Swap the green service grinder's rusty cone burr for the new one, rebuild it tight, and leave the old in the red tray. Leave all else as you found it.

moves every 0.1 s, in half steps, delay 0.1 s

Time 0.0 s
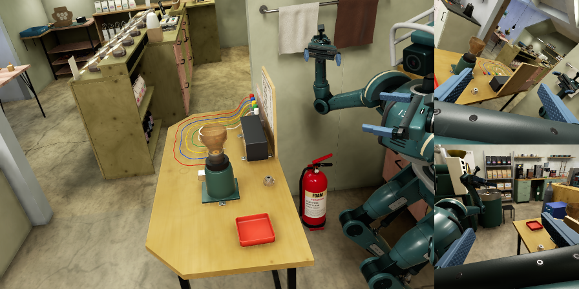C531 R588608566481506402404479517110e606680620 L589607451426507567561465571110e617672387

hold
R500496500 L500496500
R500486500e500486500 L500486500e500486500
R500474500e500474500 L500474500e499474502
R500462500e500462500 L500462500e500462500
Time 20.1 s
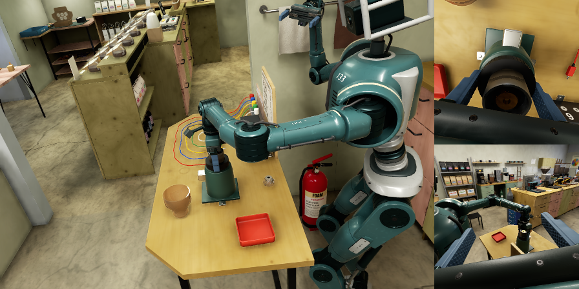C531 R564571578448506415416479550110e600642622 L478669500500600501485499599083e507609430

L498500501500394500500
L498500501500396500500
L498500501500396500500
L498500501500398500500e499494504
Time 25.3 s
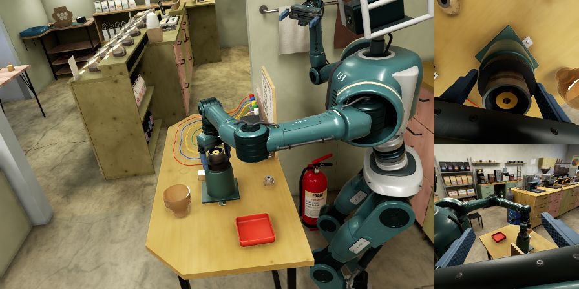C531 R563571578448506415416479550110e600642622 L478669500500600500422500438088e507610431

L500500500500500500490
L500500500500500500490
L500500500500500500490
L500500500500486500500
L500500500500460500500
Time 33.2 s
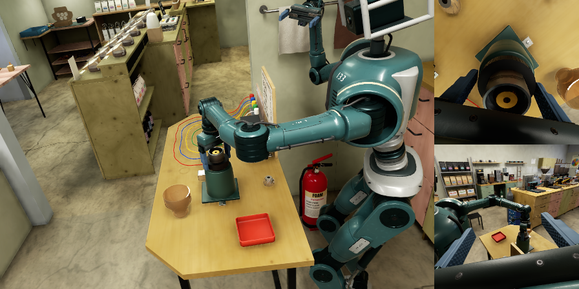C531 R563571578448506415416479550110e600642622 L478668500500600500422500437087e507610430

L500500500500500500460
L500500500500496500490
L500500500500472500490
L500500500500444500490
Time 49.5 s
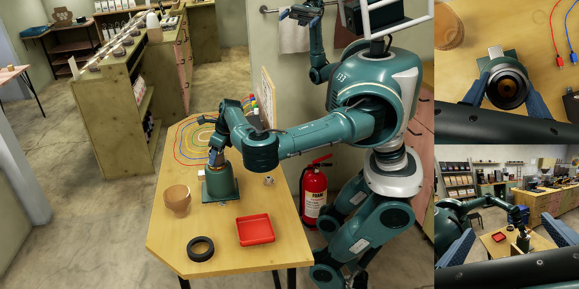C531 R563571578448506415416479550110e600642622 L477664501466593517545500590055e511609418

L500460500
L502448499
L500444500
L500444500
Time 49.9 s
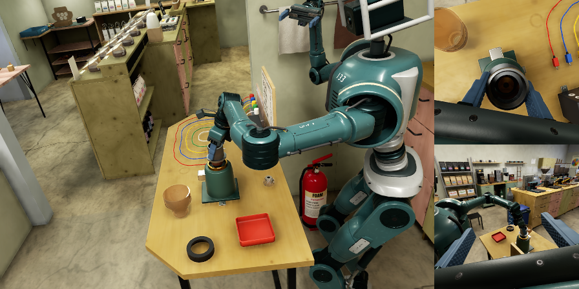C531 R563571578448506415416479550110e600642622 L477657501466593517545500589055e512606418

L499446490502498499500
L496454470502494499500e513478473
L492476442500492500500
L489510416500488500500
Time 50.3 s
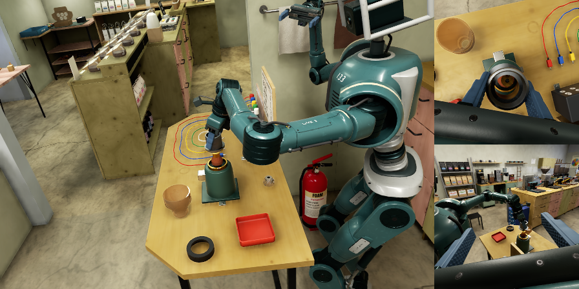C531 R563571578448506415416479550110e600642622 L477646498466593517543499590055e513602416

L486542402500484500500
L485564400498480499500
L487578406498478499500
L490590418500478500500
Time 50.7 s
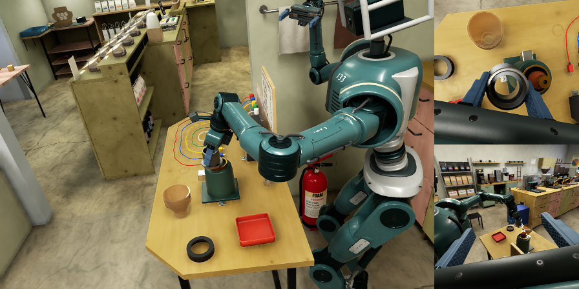C531 R563571578448506415416479550110e600642622 L474653478465593512532500595055e521606401

L493598427501478502500
L493604438501480502500e524524475
L493606452498482501500e511522489
L496602470500486500500e501526502
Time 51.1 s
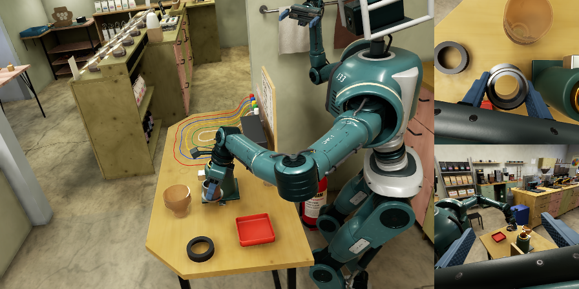C531 R563571578448506415416479550110e600642622 L472674462463593507516499599055e528612393

L498586484501490502500e496526507
L500558494e494514508
L501536498e494510508
L500520500
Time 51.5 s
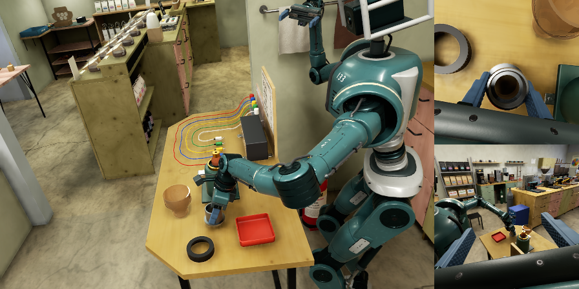C531 R563571578448506415416479550110e600642622 L472693458462592504509500600055e528617394

L500512500
hold
hold
hold
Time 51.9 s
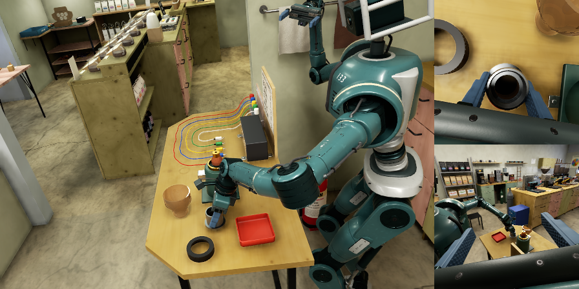C531 R564571578448506415416479550110e600642622 L471695457462592504509500600055e527618394

L500500500
hold
hold
hold
L500500500500500500512
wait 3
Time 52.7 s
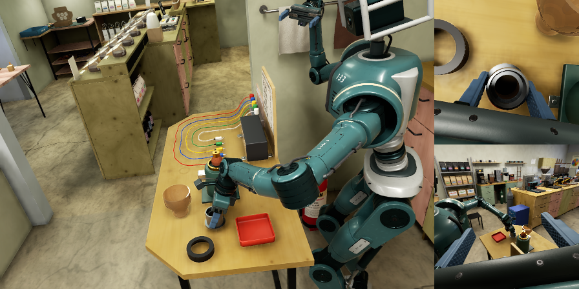C531 R563571578448506415416479550110e600642622 L471696457462592504509500600065e527618394

L500496500
L500484500
L500464500500502500500
L502440501496510499500
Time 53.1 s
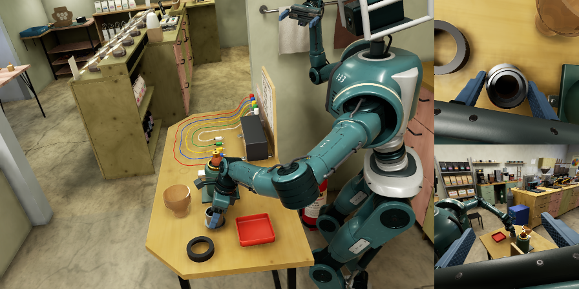C531 R563571578448506415416479550110e600642622 L471694457462592504509500600067e527617394

L501424504489524497500
L501422510478554496500
L503430518469582494500
Re500500500 L504440524465594493500e484472517
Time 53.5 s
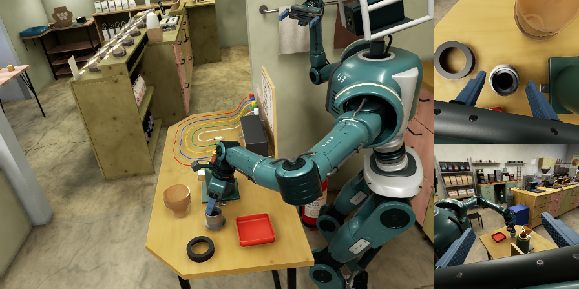C531 R564571578448506415416479550110e600642622 L472679458464593503530508595067e528613393

L505450528467596492500e481470522
L504454530469598492500
L505460532471598493500
L505464534473598493500
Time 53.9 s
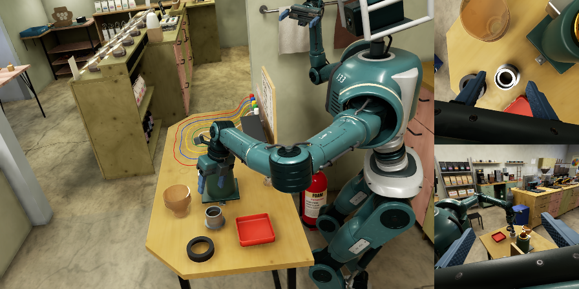C531 R564571578448506415416479550110e600642622 L473667464472596503585524548067e525608397

L507466533473598493500
L505468534475598492500
L506470536477600492500
L506474536481600493500e480478534
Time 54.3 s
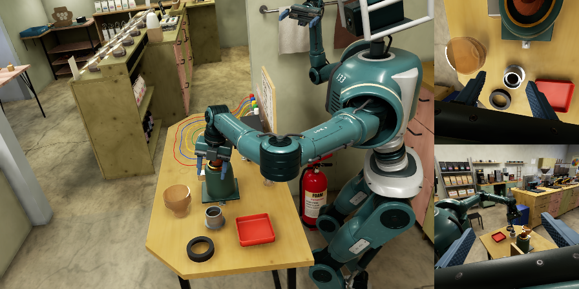C531 R564571578448506415416479550110e600642622 L474659472480598502591520465067e519604405

L506474538483600492500
L507474540483600492500
L507478542485600492500
L506480546487600491500
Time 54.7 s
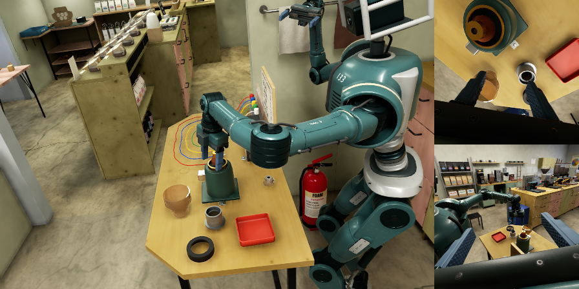C531 R564571578448506415416479550110e600642622 L475654480486599502550509414067e516600411

L507482548490602492500
L506486552492602492500
L507494556494602491500
L509514556495596491500e483502552
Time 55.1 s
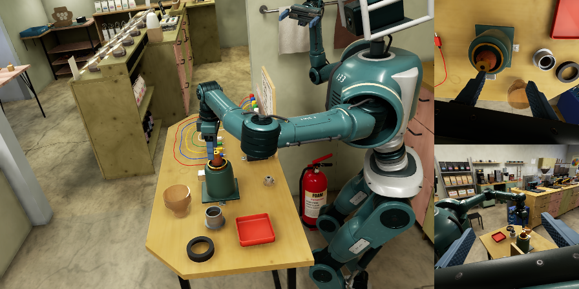C531 R564571578448506415416479550110e600642622 L477650490493600501477500403067e511599421

L507530548496584493500
L504542528497558497500
L501546510499530498500
L500534500500512500500
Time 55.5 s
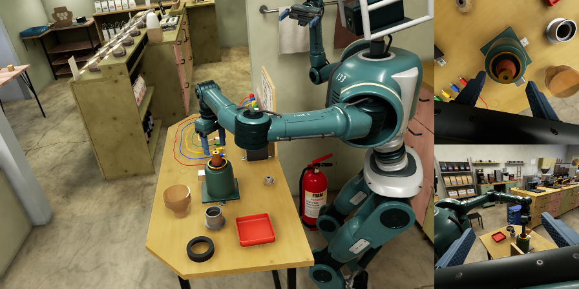C531 R563571578448506415416479550110e600642622 L478657500499600500424500435067e508603431

L500520500500504500500
L500508500
hold
hold
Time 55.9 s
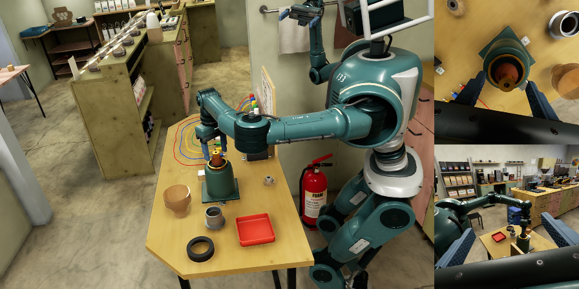C531 R564571578448506415416479550110e600642622 L478661500500600500422500437067e508604431

L500500500500500500460
L500500500500500500460
L500500500500500500460
L500500500500500500460
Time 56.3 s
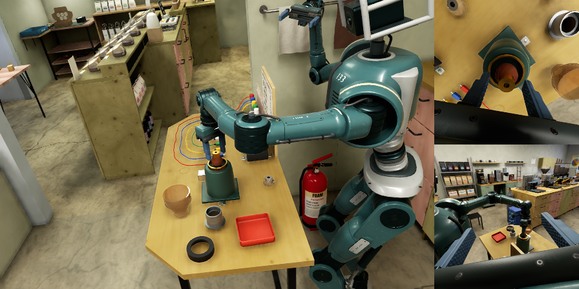C531 R563571578448506415416479550110e600642622 L478661500500600500422500437050e508604431

L500500500500500500460
L500500500500500500463
hold
hold
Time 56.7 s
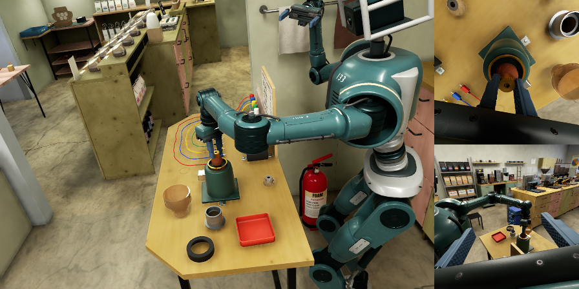C531 R564571578448506415416479550110e600642622 L478661500500600500422500437024e508604431

L500500500500492500500
L500500500500470500500
L500500500500442500500
L500500500500418500500
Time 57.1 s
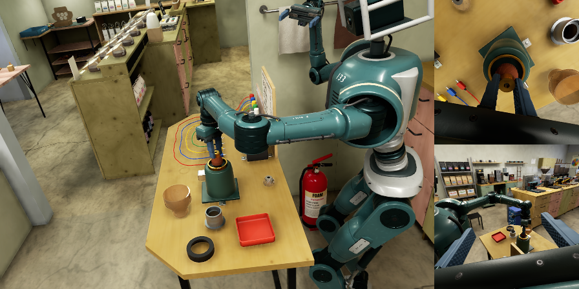C531 R563571578448506415416479550110e600642622 L478661500500600500438500421024e508604431

L500500500500404500500
L500500500500398500500e501490502
L500500500500394500500
L500500500500394500500
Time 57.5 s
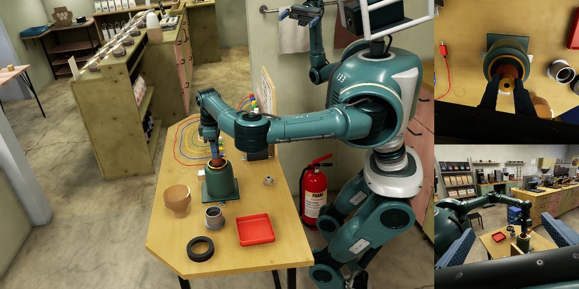C531 R564571578448506415416479550110e600642622 L478661500500600500499500400024e508603431

L500500500500396500500
L501500502500396500500
L501500502500396500500
L501500502500396500500e502488499
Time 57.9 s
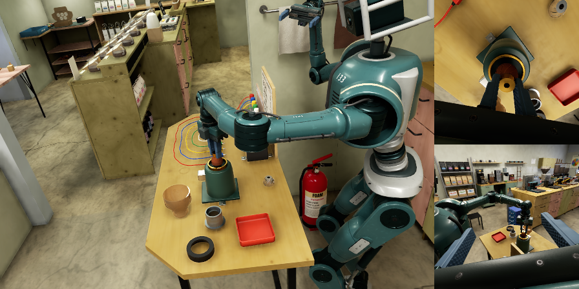C531 R564571578448506415416479550110e600642622 L478661500500600500577500436024e508602431

L501500502500396500500
L499500502500396500500
L499500502500396500500
L499500502501396502500
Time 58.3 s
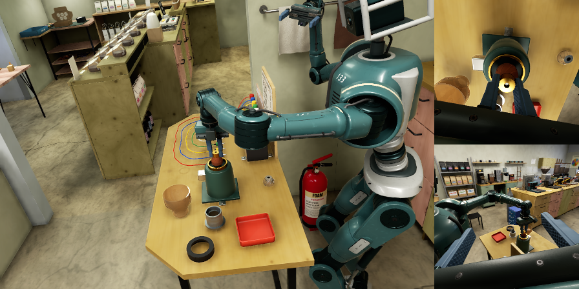C531 R564571578448506415416479550110e600642622 L478661500500600500600500498024e508601431

L499500502500394500500
L499498502500396500500
L499498502500396500500e501486504
L497498503500396500500
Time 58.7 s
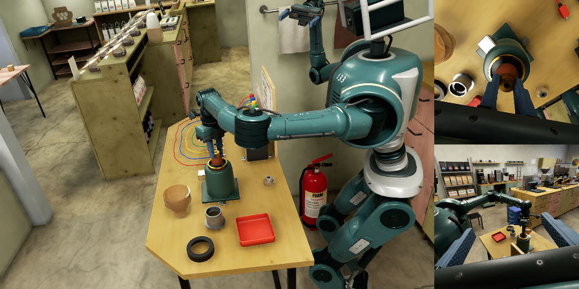C531 R564571578448506415416479550110e600642622 L479660500500600500572500569024e508600431

L497498503500394500500
L496498501500394500500
L496498501500396500500
L496498501500396500500
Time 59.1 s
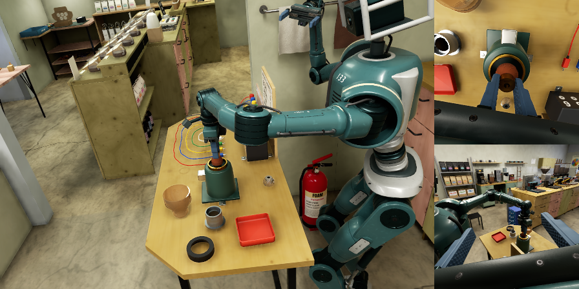C531 R564571578448506415416479550110e600642622 L479660500500600501492499600024e508598431

L496498501500394500500
L496498501500394500500
L496498501500396500500e502486501
L498498501500396500500
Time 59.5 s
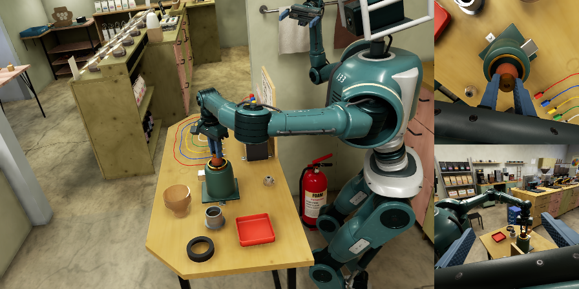C531 R564571578448506415416479550110e600642622 L479660500500600501431500572024e508597431

L498498499500400500500
L498498499500412500500
L498498499500432500500
L498498499500462500500
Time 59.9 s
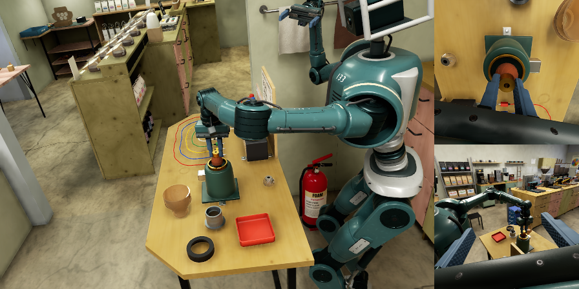C531 R564571578448506415416479550110e600642622 L478660500500600500400500506024e509595432

hold
hold
L498498499500500500510
L498498499500502500508
hold
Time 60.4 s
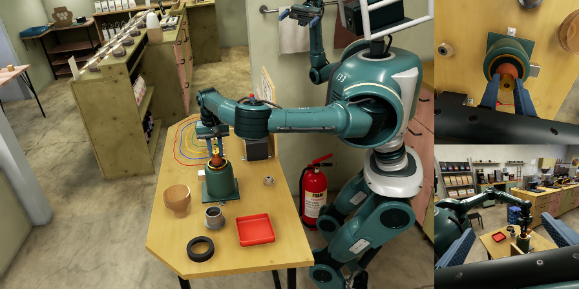C531 R564571578448506415416479550110e600642622 L478660500500600500400500501024e509595432

hold
L500500500500500500500
hold
L500500500
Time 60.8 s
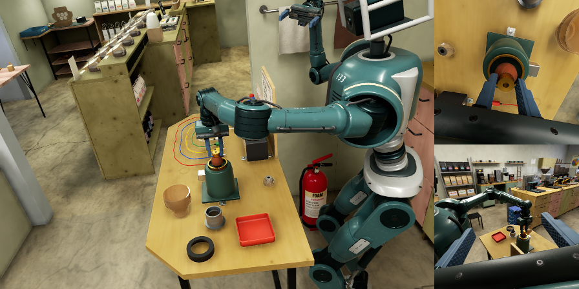C531 R563571578448506415416479550110e600642622 L478660500500600500400500501032e509595432

L500500500500518500500
L500500500500544500500
L499500498500570500500
L499500498500590500500
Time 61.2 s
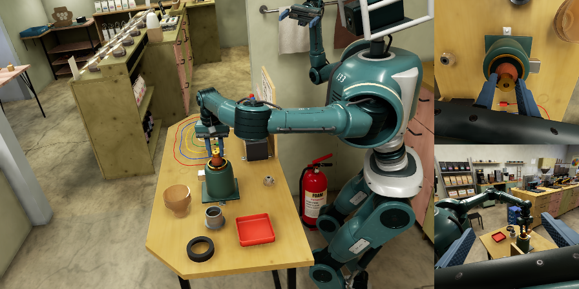C531 R563571578448506415416479550110e600642622 L478660500500600500403500523032e509596432

L500500500500602500500e500502500
L501500502500604500500
L501500502500604500500
L500500500500604500500
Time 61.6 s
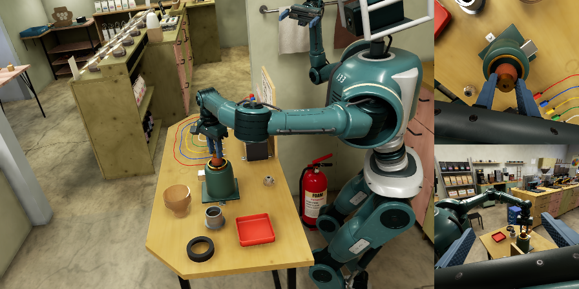C531 R564571578448506415416479550110e600642622 L478660500500600501444499583032e508597431

L499500498500604500500
L500500500500604500500
L500500500501604502500
L500500500501606502500e499500502
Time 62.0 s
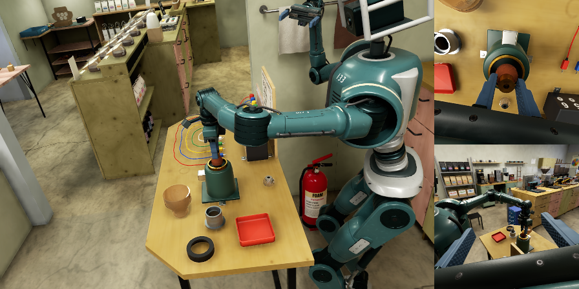C531 R563571578448506415416479550110e600642622 L478660500500600501519499598032e508599431

L500500500500604500500
L500500500500604500500
L502502499500604500500
L500500500500604500500
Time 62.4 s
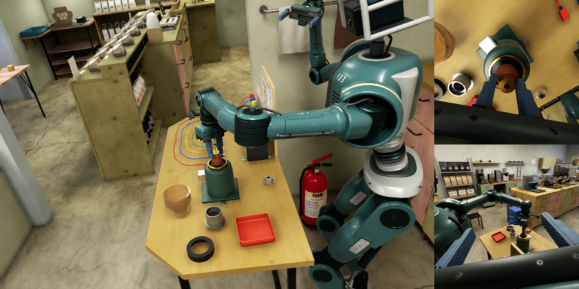C531 R563571578448506415416479550110e600642622 L478660500500600501588500548032e508600431

L500500500500604500500
L500500500500604500500
L500500500500604500500e500500500
L500500500500604500500
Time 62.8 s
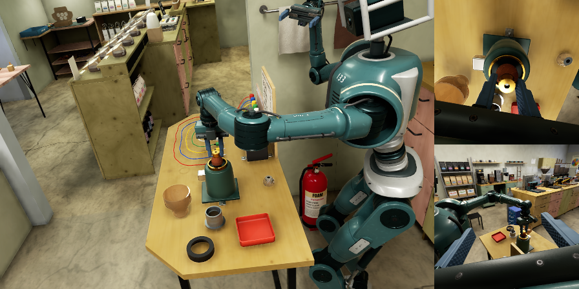C531 R563571578448506415416479550110e600642622 L478660500500600501598500481032e508602431

L500500500500604500500
L500500500500604500500
L500500500500604500500
L500500500500604500500
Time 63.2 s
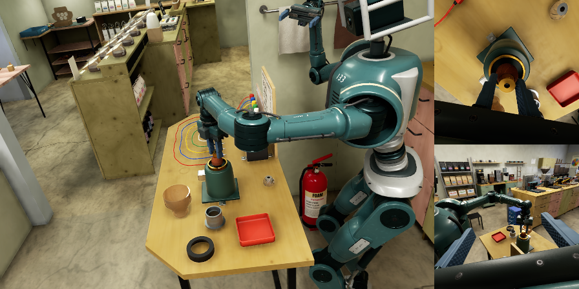C531 R563571578448506415416479550110e600642622 L478660500500600500557500418032e508602431

L500500500500604500500e500500500
L500500500500604500500
L500500500500604500500
L500500500500604500500
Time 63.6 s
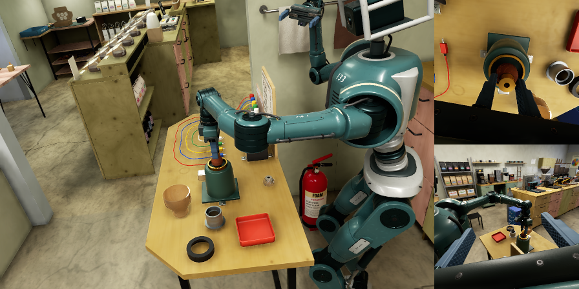C531 R564571578448506415416479550110e600642622 L478660500500600500482500402032e508603431

L500500500500594500500
L500500500500578500500
L500500500500552500500
L500500500500522500500
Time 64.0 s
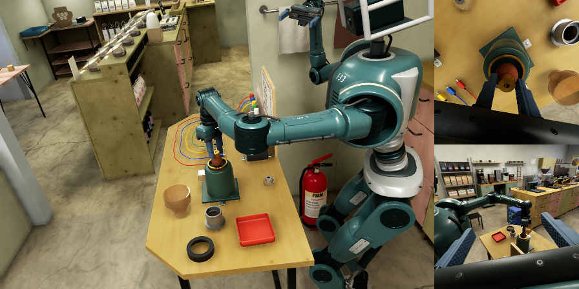C531 R563571578448506415416479550110e600642622 L478660500500600500426500432032e508604431

hold
hold
L500500500500500500468
hold
hold
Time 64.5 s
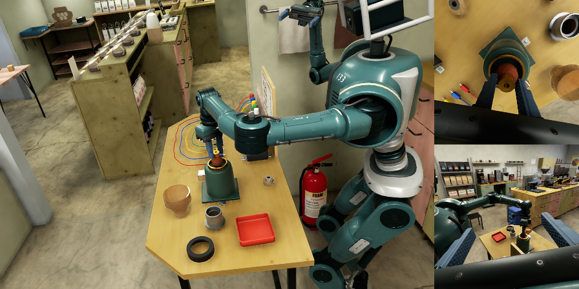C531 R563571578448506415416479550110e600642622 L478660500500600500423500436027e508604431

hold
L500500500500494500500
L500500500500470500500e501490502
L500500500500442500500
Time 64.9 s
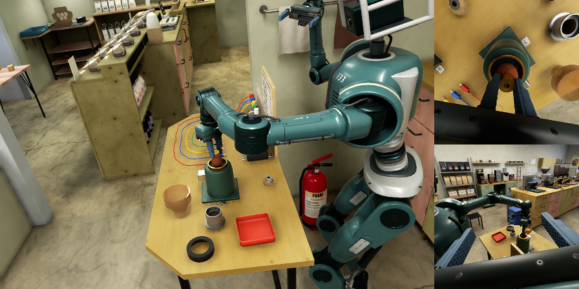C531 R563571578448506415416479550110e600642622 L478660500500600500424500435023e508604431

L500500500500418500500
L500500500500404500500
L500500500500398500500
L500500500500396500500
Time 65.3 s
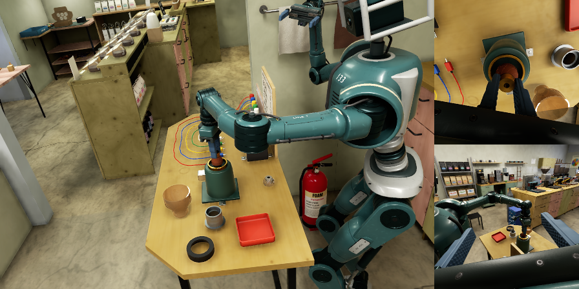C531 R563571578448506415416479550110e600642622 L478660500500600500471500404023e508603431

L500500500500396500500
L500500500500396500500
L500500500500396500500e499490504
L498500501500396500500
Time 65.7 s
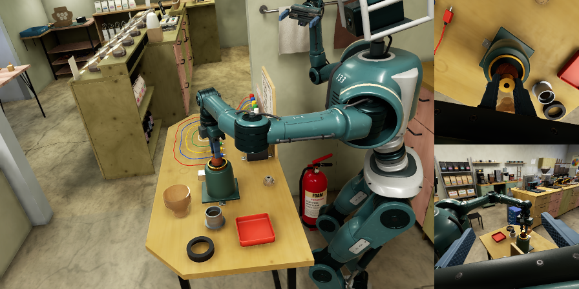C531 R563571578448506415416479550110e600642622 L478660500500600501555500417023e508602430

L498500501500396500500
L498500501500396500500
L498500501500396500500
L498500501500396500500e501492502
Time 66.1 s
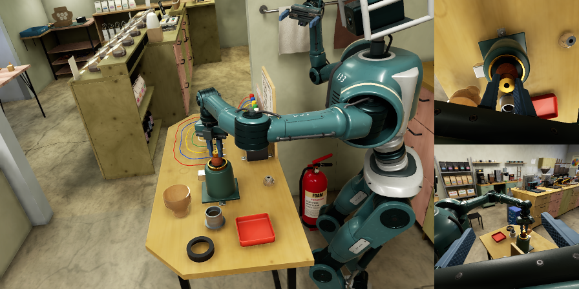C531 R564571578448506415416479550110e600642622 L478660500500600501595500470023e508602430

L499500502500396500500
L499500502500394500500
L498500501500394500500
L498500501500396500500e502490499
